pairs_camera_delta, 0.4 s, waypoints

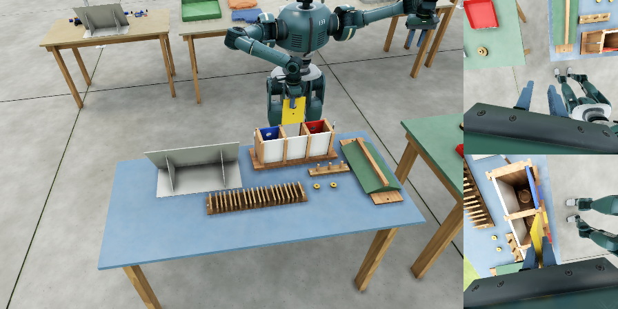R 286 -240 1533, 6 72 69, -15 -68 72, 9. L 810 -492 1414, 6 72 69, -98 -9 18, 30. Base. Camera 1203, -5 -72 -69

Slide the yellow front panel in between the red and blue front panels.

R: position x=-1 y=+6 z=+6 grip=-9 | L: position x=+0 y=+0 z=+0 | base forward=+0 left=+0 turn_left=+0.0
